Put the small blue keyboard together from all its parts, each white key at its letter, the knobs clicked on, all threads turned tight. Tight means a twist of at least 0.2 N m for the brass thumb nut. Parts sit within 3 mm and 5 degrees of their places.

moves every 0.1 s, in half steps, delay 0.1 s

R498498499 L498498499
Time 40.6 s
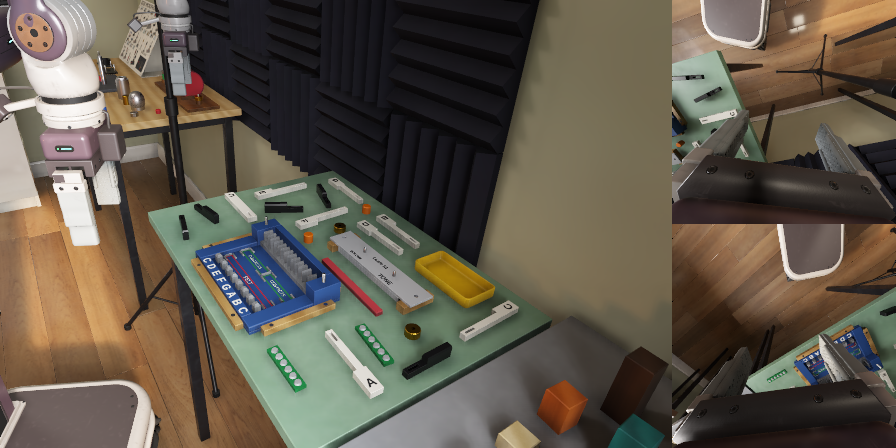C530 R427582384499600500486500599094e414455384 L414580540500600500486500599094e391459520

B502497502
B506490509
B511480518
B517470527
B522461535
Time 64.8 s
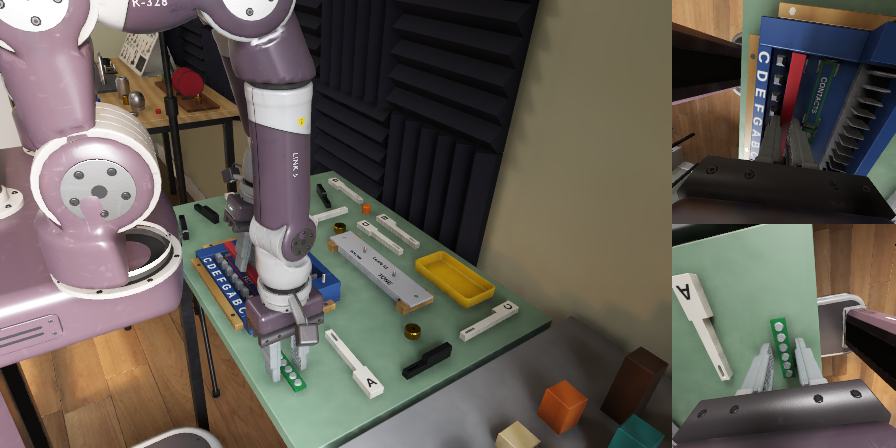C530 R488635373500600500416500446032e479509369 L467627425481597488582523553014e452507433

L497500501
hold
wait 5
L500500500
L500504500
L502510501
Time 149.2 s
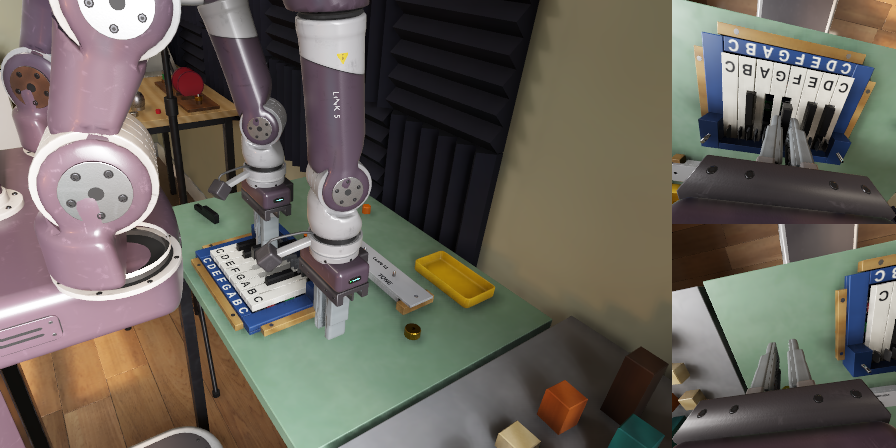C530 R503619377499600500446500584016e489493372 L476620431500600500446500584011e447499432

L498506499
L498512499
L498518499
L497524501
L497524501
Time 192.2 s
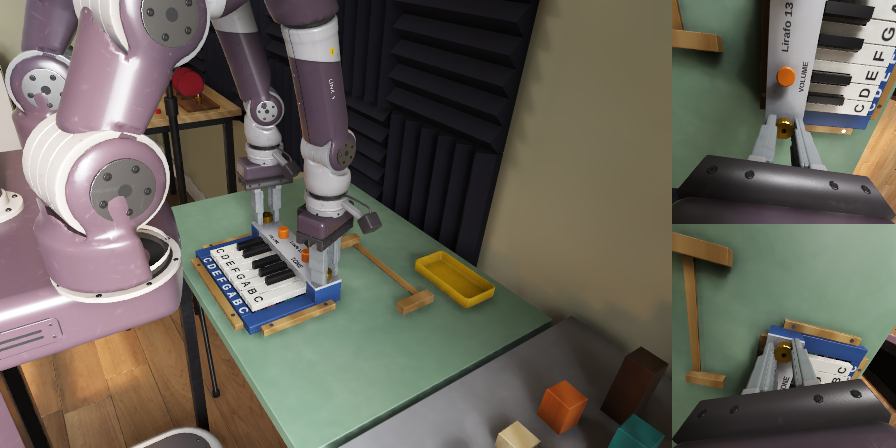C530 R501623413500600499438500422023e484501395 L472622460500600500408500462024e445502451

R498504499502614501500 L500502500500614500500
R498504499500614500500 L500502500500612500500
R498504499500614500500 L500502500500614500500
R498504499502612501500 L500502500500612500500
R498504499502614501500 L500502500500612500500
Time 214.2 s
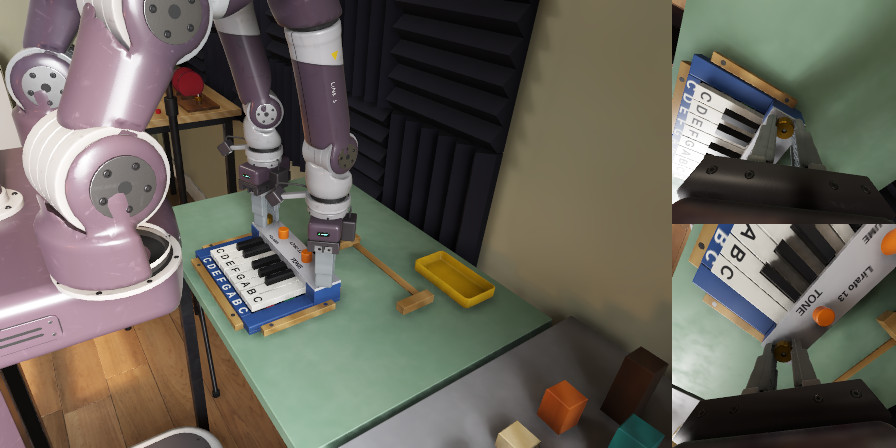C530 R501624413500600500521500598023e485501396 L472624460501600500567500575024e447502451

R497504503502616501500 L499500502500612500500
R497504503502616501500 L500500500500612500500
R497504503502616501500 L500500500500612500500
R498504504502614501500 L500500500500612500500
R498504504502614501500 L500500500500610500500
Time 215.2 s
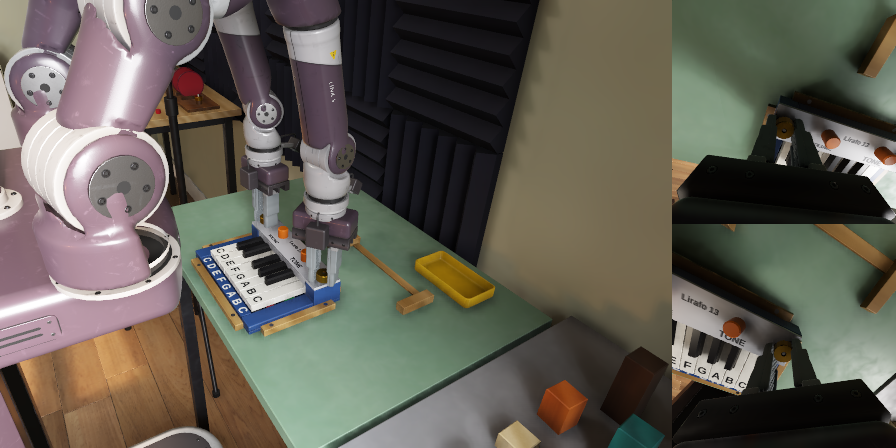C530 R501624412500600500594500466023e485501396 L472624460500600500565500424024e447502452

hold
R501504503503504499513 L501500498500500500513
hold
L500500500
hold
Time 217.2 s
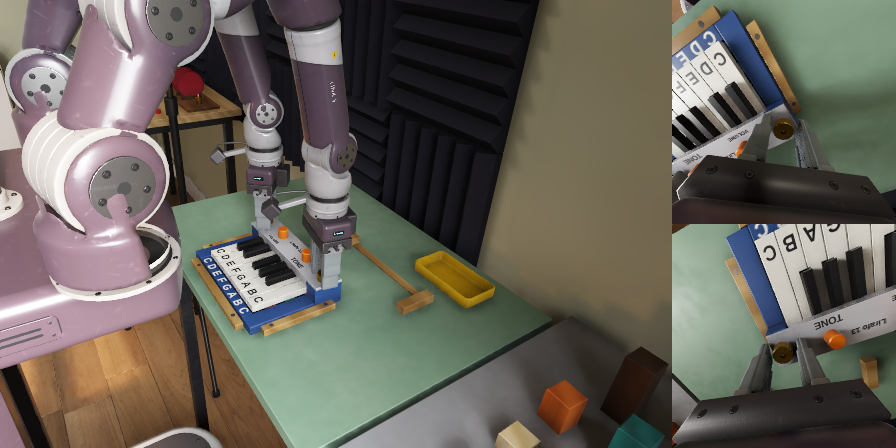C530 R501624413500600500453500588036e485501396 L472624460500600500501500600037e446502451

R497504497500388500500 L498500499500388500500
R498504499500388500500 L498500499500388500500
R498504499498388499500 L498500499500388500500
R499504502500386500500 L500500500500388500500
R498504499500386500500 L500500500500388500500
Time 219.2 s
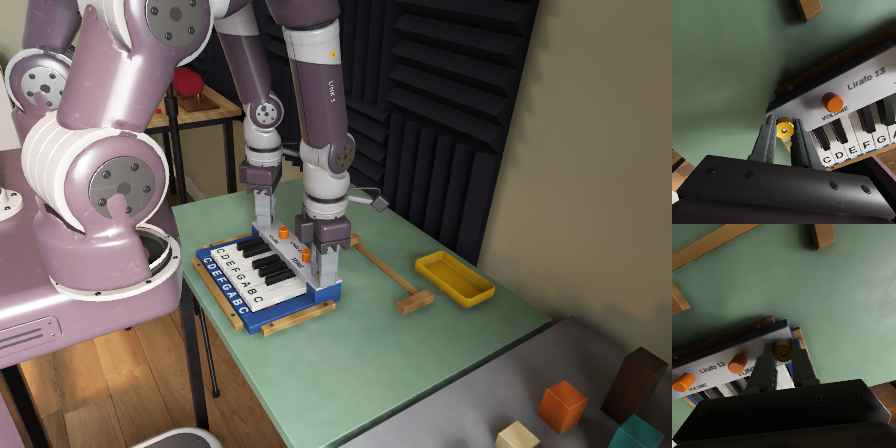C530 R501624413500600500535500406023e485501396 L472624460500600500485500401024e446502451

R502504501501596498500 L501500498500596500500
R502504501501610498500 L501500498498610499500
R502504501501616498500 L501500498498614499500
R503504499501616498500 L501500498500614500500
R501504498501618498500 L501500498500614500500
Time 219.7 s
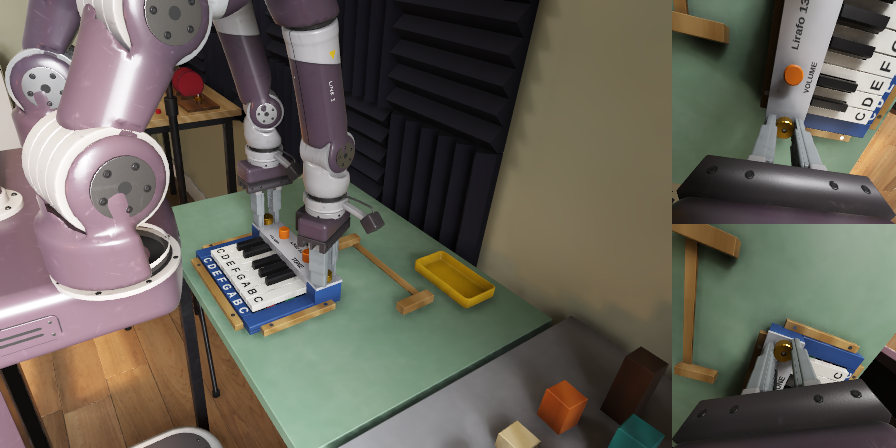C530 R501624413500600499447499415023e484501396 L472624460500600500412500452024e446502451

R501504498500618500500 L499500497500616500500
R500506496500616500500 L499500497500616500500
R500506496500616500500 L499500497499614502500
R498506495500618500500 L499500497499614502500
R497506497500618500500 L498500499500614500500
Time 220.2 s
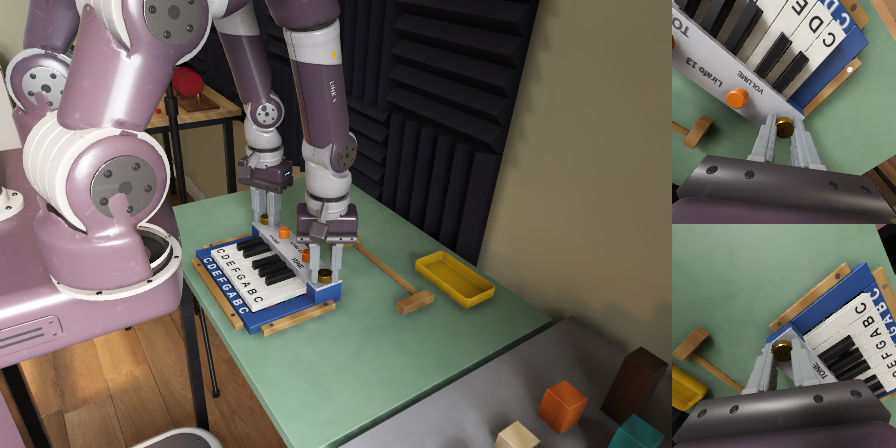C530 R501624413500600499400500505023e484501396 L472624460500600500416500554024e446502451

R497506497500616500500 L496500498500614500500
R495506496500616500500 L498500499500612500500
R495506496500618500500 L498500499500614500500
R495506498500618500500 L498500499500614500500
R495506498500618500500 L498500499500614500500
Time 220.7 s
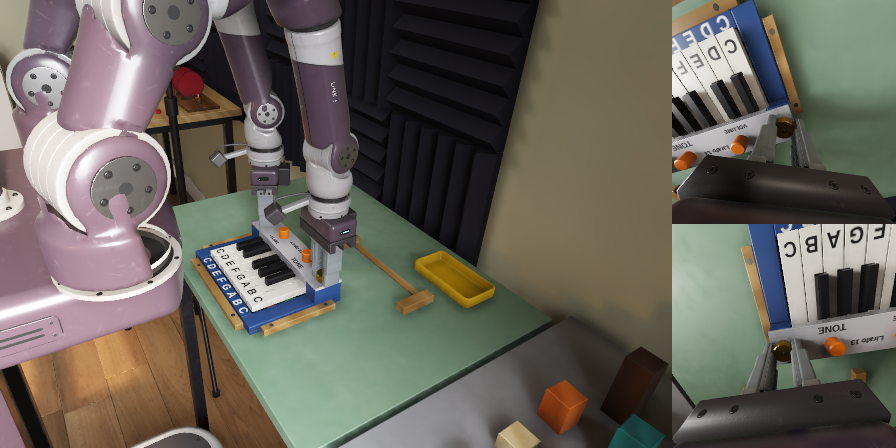C530 R501624413500600500454500589023e484501396 L472624460500600500505500600024e446502451

R494506499502620501500 L498502499500616500500
R497506501502620501500 L498502499500616500500
R497506501502612501500 L498502499500608500500
R497506503502596501500 L497502501500592500500
R496506505502568501500 L497502501500564500500
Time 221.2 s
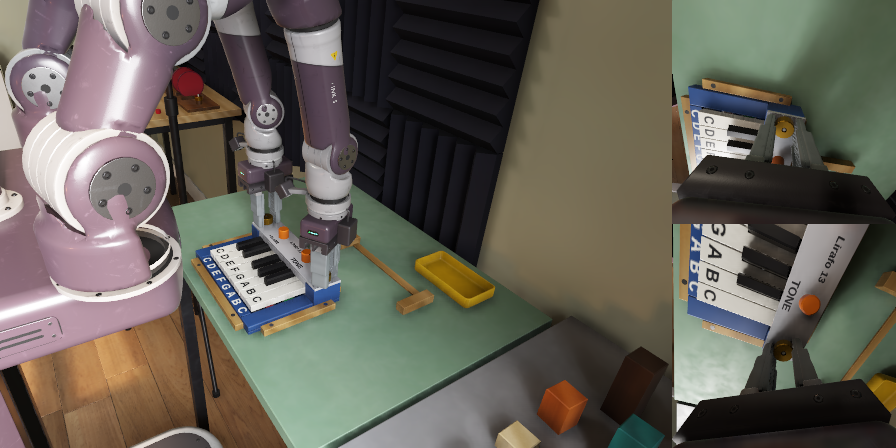C530 R501624412500600500551500586025e485501395 L472624460500600500587500550026e446502451

R496506505502534501500 L499502502500530500500
hold
L499502502500502500500
hold
hold
L499502502500522500500
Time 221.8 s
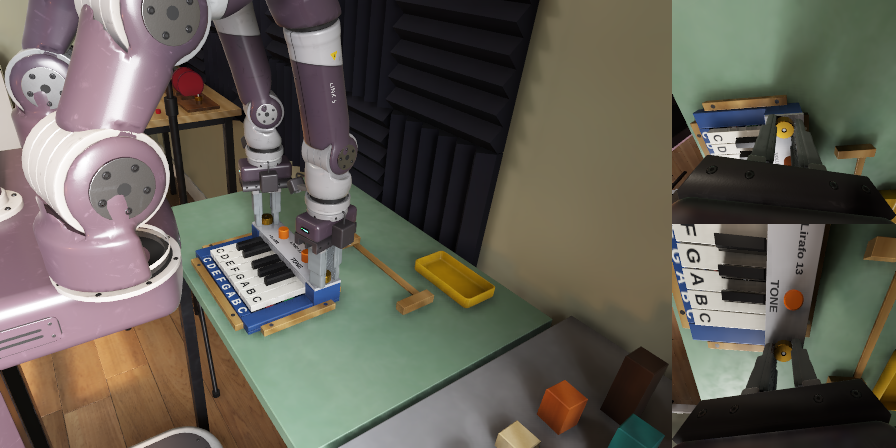C530 R501624412500600500567500574024e485501396 L472624460500600500595500531024e446502452

L499502502500544500500
L499502502500556500500
L500502500500552500500
L500502500500534500500
hold
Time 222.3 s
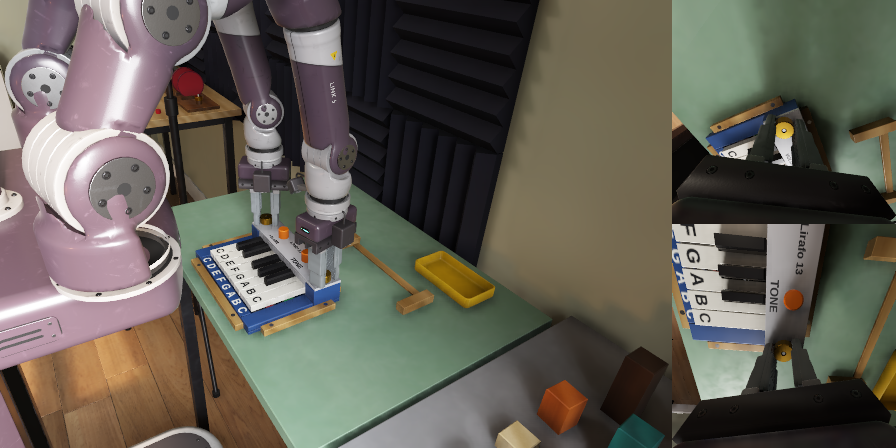C530 R501624412500600500567500574024e485501396 L472624460500600500600500495025e446502452

hold
hold
R498506505502506501520 L499502502500500500519
hold
hold
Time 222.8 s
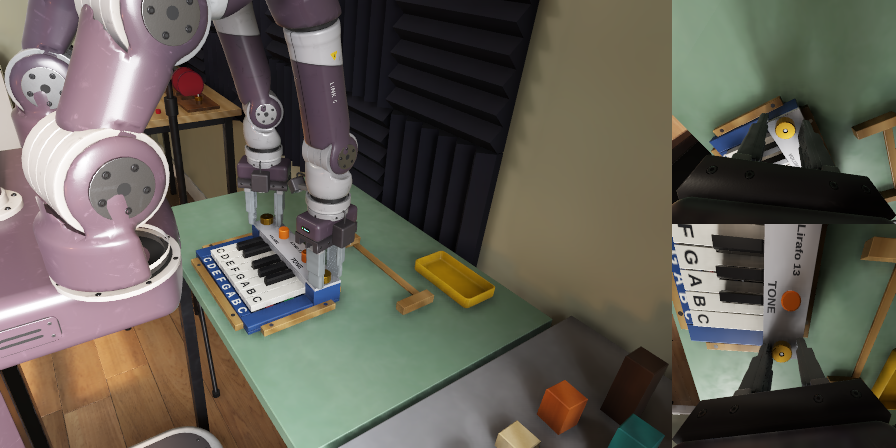C530 R502624413500600500567500574043e485501396 L472624460500600500600500492044e446502452

hold
R492504499 L502500501
R492500499 L502494501
R493484497 L502480501
R495460498 L497460503
R506442492 L493444515
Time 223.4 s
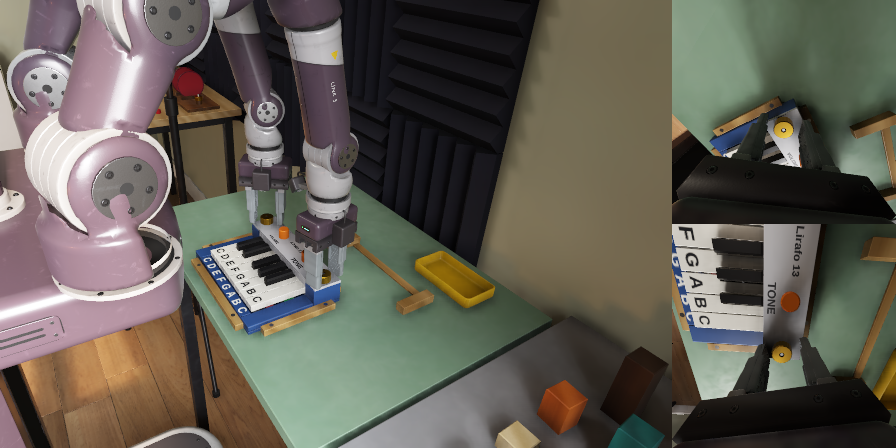C530 R501624413499600500568500573044e484500395 L472622460500600500600500492044e445501451

R522434479 L492436533
R539436467500500500540 L488438552500500500540
R554440458500500500540 L485442568500500500540
R553450456498500499540 L486452566499500502535
R542460464498500499514 L489466550
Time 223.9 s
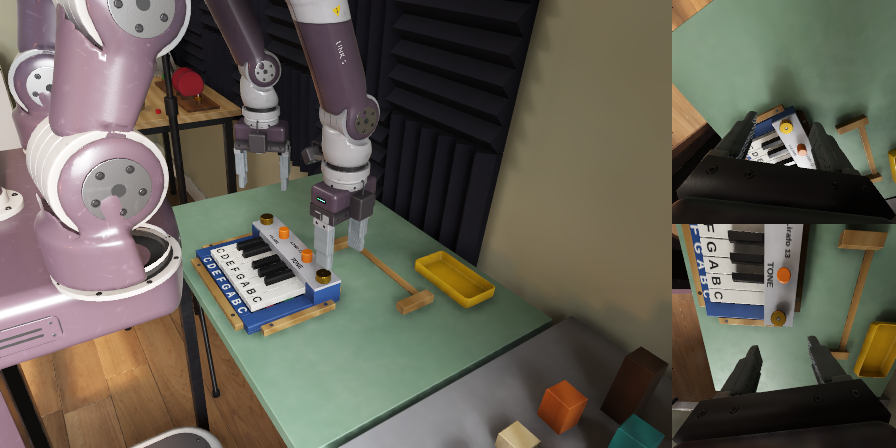C530 R509607407499600501568500573080e481490384 L470606471501600500600499492084e435491454

R528474477 L493480530
R514488489 L496490514
hold
hold
hold
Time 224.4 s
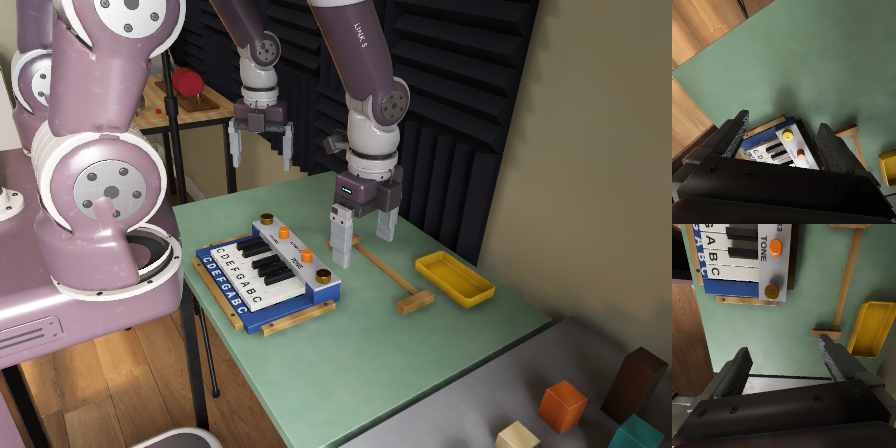C530 R515602401500600501568500573094e482487379 L468601478500600499600500492094e432489457

hold
R499498497
hold
hold
hold
hold
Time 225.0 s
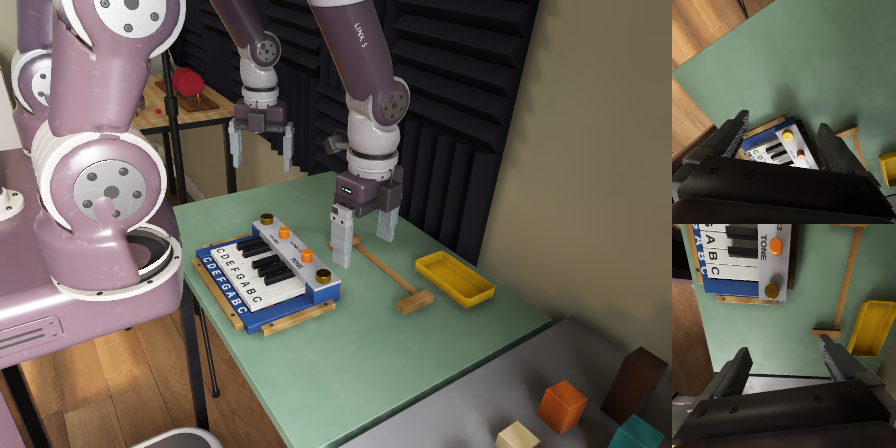C530 R516602401500600500568500573094e482487379 L468601478500600500600500492094e432489457

hold
hold
hold
hold
hold
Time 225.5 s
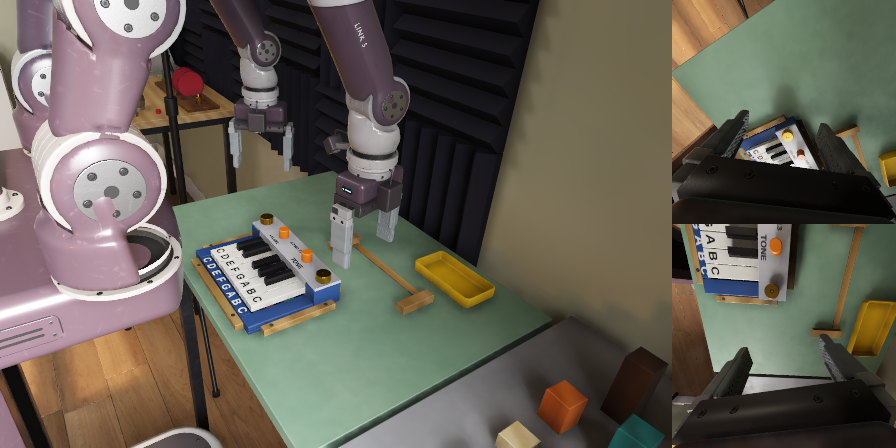C530 R516602401500600500568500573094e482487379 L468601478500600500600500492094e432489457

done
